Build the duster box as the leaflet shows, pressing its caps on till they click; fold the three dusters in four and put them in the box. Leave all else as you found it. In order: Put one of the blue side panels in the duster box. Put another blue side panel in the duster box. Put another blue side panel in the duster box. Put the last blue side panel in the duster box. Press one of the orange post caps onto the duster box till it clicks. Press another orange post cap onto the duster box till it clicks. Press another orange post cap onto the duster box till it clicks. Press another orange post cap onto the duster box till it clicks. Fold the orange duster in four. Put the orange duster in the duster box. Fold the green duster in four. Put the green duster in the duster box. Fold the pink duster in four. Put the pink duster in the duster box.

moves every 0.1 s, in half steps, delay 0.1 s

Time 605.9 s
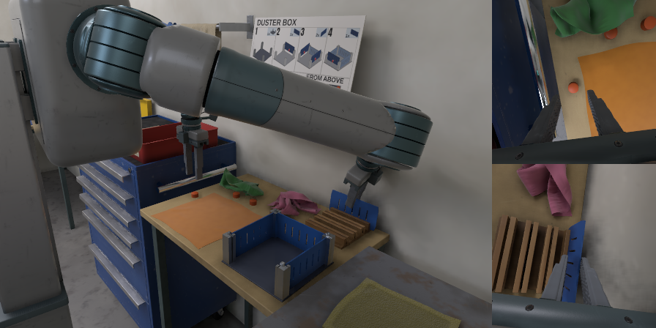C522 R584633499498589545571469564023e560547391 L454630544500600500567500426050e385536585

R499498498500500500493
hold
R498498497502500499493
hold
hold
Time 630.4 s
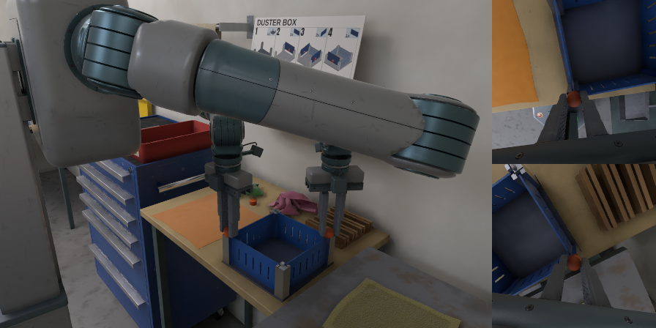C522 R554628446501600500600499509025e562540365 L490628447501600500567500426025e473561529

L498518501
hold
hold
R494516499 L498520501
R494518499
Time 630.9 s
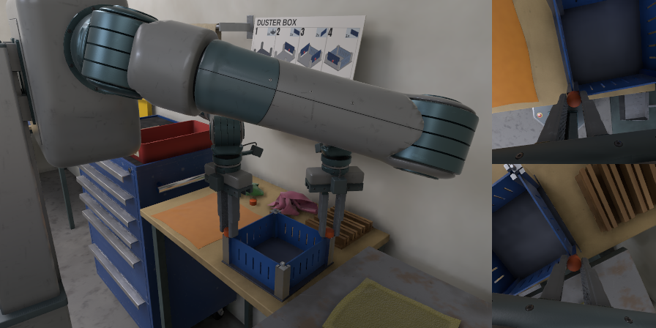C522 R554629446500600500600500509025e562540365 L490629447501600500567499426025e473561529

R494520499 L498522501
R494520499 L498524501
R494522499 L498526501
hold
hold
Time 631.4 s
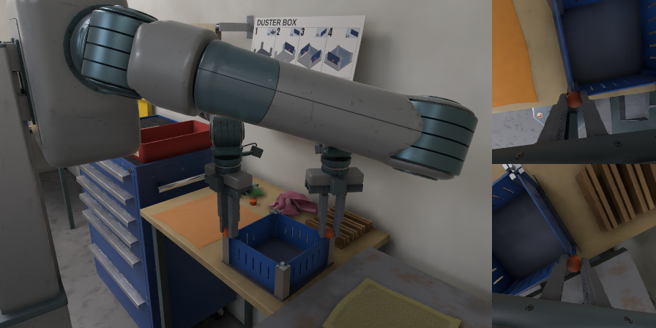C522 R554629446501600500600499509025e561540365 L490629447501600500567500426025e472561529

L498524501
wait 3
L498520501
R494516499 L498518501
R494512499 L498514501
R494510499 L498512501
R494506499 L498508501
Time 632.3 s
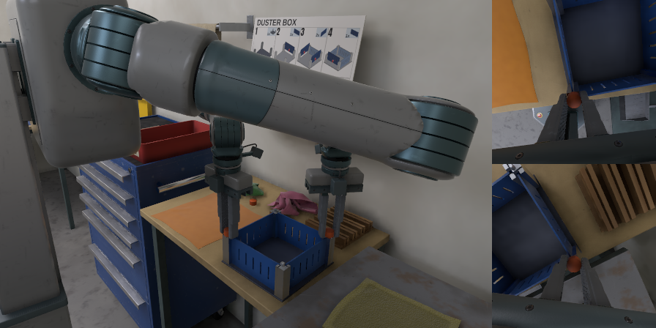C522 R554629446500600500600500509025e561540365 L490629447501600500567500426025e472562529

R494502499 L498504501
R494498499 L498500501
R494496499 L498496501
R494494499500500500500 L498494501
R496492501
